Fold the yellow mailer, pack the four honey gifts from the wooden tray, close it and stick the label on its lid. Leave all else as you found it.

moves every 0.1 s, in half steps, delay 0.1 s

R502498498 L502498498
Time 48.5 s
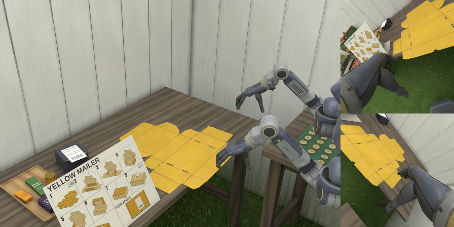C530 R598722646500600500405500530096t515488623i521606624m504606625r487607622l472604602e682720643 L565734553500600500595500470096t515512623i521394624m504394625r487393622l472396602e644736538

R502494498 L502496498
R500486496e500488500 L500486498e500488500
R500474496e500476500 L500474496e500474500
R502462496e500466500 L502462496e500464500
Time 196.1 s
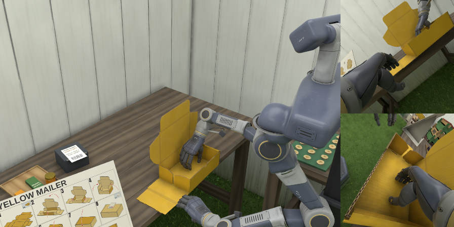C530 R529772603499600500432499427056t516509624i522580625m504581625r487582622l472585609e601722577 L520772523464577552544564437054t515488624i521418625m504418625r487417622l472415609e617720471

L465572520500490502500e462528528
Rt499505501i498504501 L456532533
L468510526
R506546502t498505500i498505500
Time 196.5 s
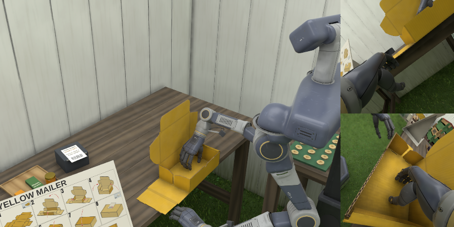C530 R529772603499600500432500427055t516510625i522580625m504581625r487582622l472585609e601722577 L513786526459576550548565441054t515488624i521418625m504418625r487418622l472415609e609726477

Rm500501501
hold
Rt498506500i497505501
Rt497506500m500502501
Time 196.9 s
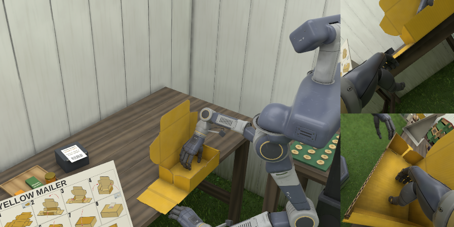C530 R529772603499600501432500427057t516510624i521582625m504582625r487582622l472585609e601722577 L512786527459576550548565441054t515488624i521418625m504418625r487418622l472415609e608727477

Rt497507500 L494502504
L492504505
Rt497507500m499501501 L492504507
R506546500
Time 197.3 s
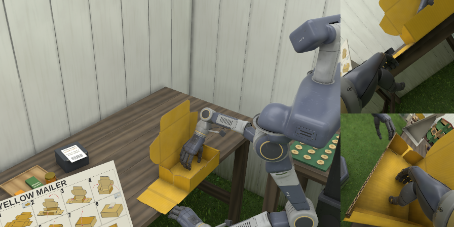C530 R529772603499600500432499427057t516511624i521583626m504582625r487582622l472585609e601722577 L512786527459576550548565441054t515488624i521418625m504418625r487418622l472415609e608727477

Rt496507500i499502500
hold
hold
Rt496508500m500501501 L485502509
L471502518
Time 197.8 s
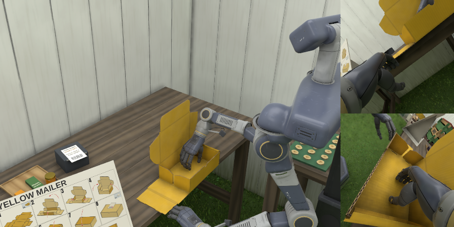C530 R529772603499600500432499427057t516511624i520583625m504582625r487582622l472585609e601722577 L511786527459576550548565441054t515488624i521418625m504418625r487418622l472415609e607727477

Ri500501500 L471502520
Rt496508500 L479500517
L487494509
Rt500508500 L488480501m499498500
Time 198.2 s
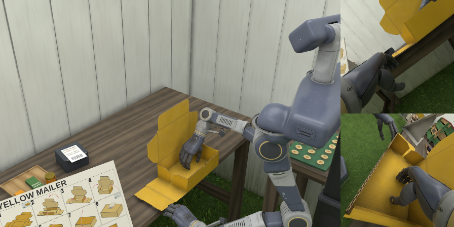C530 R528772604499600501431500427056t513512624i520584625m504582625r487582622l472585609e601722577 L507786530459576550548565441053t515488624i521418625m504420625r487418622l472415609e604729478

Ri501499500 L482464499500506498500m499496500
Ri501498501 L478448499498512498500m499496501
Rt501506501 L478428503500520500500
Rt502505501i501497501 L485412509504528502500m499495501
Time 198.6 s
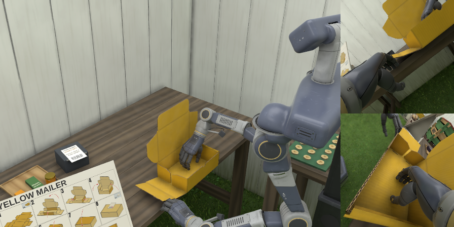C530 R528772604498600501431500427054t513514624i520584625m504582625r487582622l472585609e601722577 L504776529463576553544565437054t515488624i521418625m504420625r487418622l472415609e603729477

Rt502504501 L497402522504542500500
Ri501497501 L507398541502554500500
Rt503503501i501496501 L516410565500564500500m500498499
Rt503503500i501496500 L521430587500570498500m500501499
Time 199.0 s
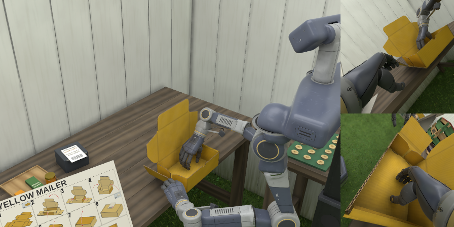C530 R528772604498600501431500427053t513514625i520583626m504582626r487582622l472585609e601722577 L506755535482574565519567428055t515488624i521420625m503416626r487418622l472415609e594732479

Rt504503500 L515456605500572498500m501502499
Rt504502500 L513484611500574498500i500497500
Ri501496500 L509508607500570500500
L504528600498562500500m500501500
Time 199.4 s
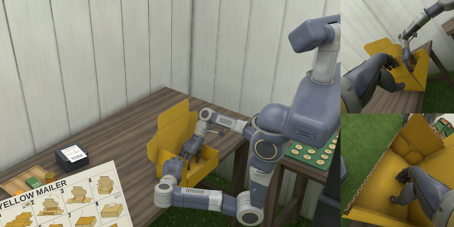C530 R528772604498600501431500427054t513513624i521583625m504581625r487582622l472585609e601722577 L511747557519574565479568429054t515488624i521419625m504417625r487418622l472415609e569734491

Rt504502501i501495500 L495530578495550510500i500497500
Rt505502501 L487524545491536523500
L484520527484518535500
L488522527475502545500
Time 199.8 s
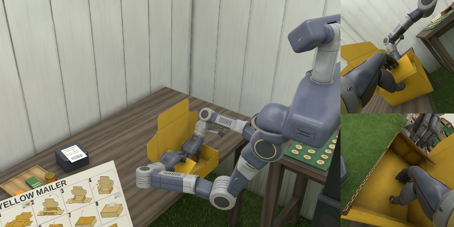C530 R528772604498600501432500427054t514512624i521582625m504581625r487582622l472585609e601722577 L510753570530580552449559438057t515489624i521416625m504418625r487418622l472415609e548727503

Rm500503500 L492526530469492550500i500502500
L494528528467488550500
Rt505502500 L496530526465486550500i500503500
L496534524463482552500i500503500
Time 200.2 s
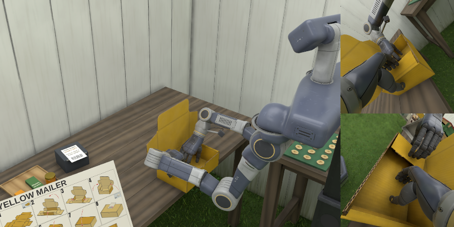C530 R528772604499600501432500427055t514512625i522583625m504582625r487582622l472585609e601722577 L507759575495595531437521425056t515488624i521416625m504418625r487418622l472415609e551728503

Rm499502501 L497528516472486538500i500503500
L498514508489494517500
Ri500494501m499501501
Rt506501501 Li500502500
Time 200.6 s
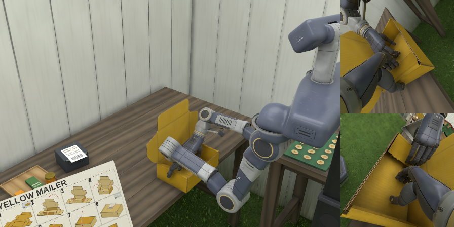C530 R528772604498600501432499427055t514513624i522583625m504583625r487582622l472585609e601722577 L506762577472595515441495419056t515489624i521418625m504418625r487418622l472415609e556730502

Lr500501500l500501500
Ri500494500 L498506500498502504500i500501500m500509500r500509500l500509500
Rt506501501 L500512500494504508500m500512500r500512500l500512500
L500516500491502511500m500512500r500512500l500511500
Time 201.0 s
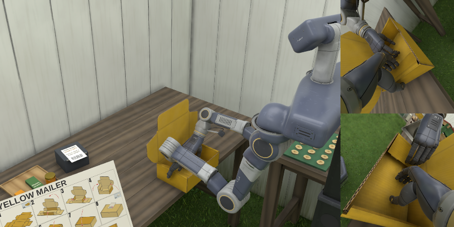C530 R528772604498600501432499427055t514512624i521582626m504583626r487582622l472585609e601722577 L505763577470594514441494420053t515488624i521418625m504422625r487423622l472421609e556730502

Rm500500501 L498516498493498514500t501492500i500504500m500499500r500499500l500499500
Ri499494500 L496514496495498512500
L496512496498498508500
Rm500501500 L496512498502498506500t500494499i500505500m500503499r500502500l500502500
